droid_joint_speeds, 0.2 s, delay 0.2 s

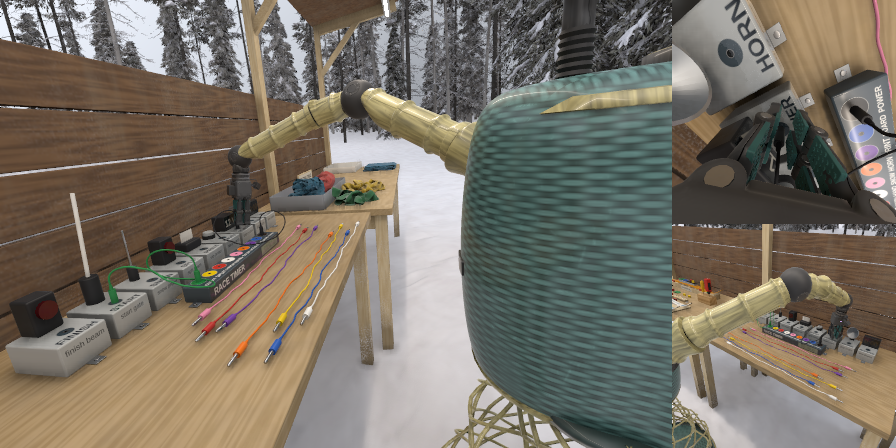R joints 124 32 21 61 -31 -64 -51, 939 -478 91, 8 11 -99, -76 65 1, 19. Torso joints 494. Base. Camera 251 591 368, 28 -92 -26, -96 -26 -9

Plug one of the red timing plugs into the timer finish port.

[0.01, 0.00, 0.00, 0.01, 0.00, 0.00, 0.00, 0.78, 0.000, 0.000, 0.000, 0.00]
